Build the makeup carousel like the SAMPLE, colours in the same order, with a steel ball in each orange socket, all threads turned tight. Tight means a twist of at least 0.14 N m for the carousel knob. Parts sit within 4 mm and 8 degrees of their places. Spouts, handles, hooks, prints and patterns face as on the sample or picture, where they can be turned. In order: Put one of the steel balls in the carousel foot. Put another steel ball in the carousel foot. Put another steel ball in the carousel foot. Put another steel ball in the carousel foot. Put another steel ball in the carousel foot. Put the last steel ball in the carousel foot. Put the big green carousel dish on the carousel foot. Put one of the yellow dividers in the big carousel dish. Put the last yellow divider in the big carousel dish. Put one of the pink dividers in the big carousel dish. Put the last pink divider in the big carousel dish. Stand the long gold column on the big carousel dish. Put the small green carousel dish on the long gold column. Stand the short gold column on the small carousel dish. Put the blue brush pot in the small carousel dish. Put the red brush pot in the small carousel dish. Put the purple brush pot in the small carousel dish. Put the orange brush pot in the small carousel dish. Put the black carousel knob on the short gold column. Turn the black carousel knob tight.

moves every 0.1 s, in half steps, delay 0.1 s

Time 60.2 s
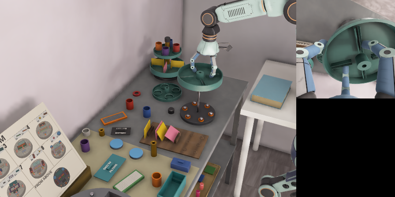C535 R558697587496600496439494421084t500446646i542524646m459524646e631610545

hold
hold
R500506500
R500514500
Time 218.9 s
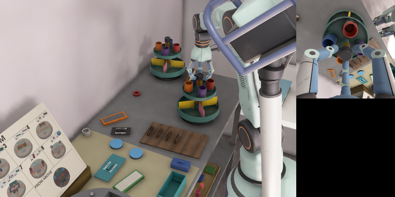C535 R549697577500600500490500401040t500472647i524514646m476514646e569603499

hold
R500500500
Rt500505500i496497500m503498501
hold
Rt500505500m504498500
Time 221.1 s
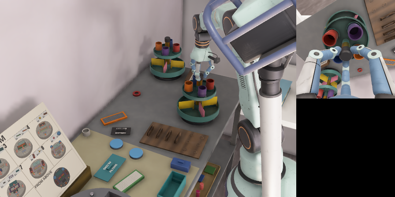C535 R550698577500600500400500496024t500480646i518510646m483511646e569603498

R500498500500606500500
R498500500500606500500
R498500500500608500500
R500500500500606502500
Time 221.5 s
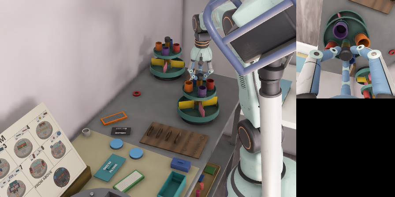C535 R550698577501600500428500569024t500480646i518510646m483511646e568603499

R500500500500606502500
R500500500500606500500
R500500502500606500500m527482480
R500500502500606500500
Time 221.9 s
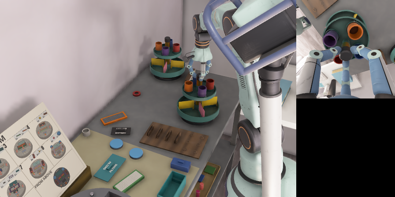C535 R549698577500600500500500600024t500480646i518510646m483511646e569603499

R500500500500608500500
R500500500500606500500
R500500500500592500500
R500500502500562500500
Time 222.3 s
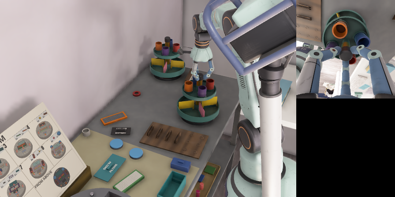C535 R549698577500600500572500570024t500480646i518510646m483510646e568604499

R500500502500540500500
R500500500500536500500
R500500500502534500500
R500500500502534500500
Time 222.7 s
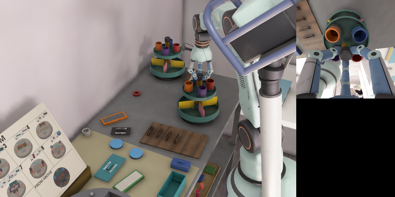C535 R549698577500600500593501537024t500480646i518510646m483510646e569604499

R500500500500534500500
R500500502500534500500
R500500500500534500500
R500500500500534500500
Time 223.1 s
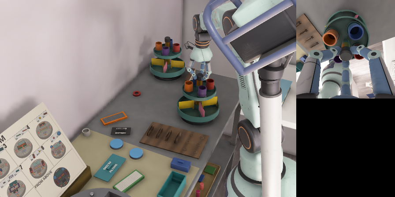C535 R549698577500600500599500512024t500480646i518510646m482510646e569603499

R500500500500534500500
R500500500500534500500
R500500500500534500500
R500502502500534500500
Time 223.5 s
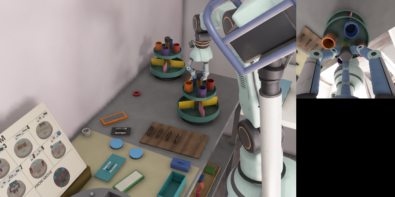C535 R549698577499600500599501486024t500480646i518510646m483511646e569603498

R500502502500530500500
R500500502500520498500i470486480m525480481
R500502502500514498500
R500500500500498502500
